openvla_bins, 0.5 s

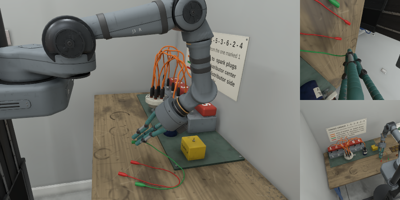R -44 144 764, -69 58 43, -52 1 -85, 14. Base. Camera 515, 3 -93 -37

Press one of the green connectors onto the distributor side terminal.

71 82 182 122 141 70 15 128 128 128
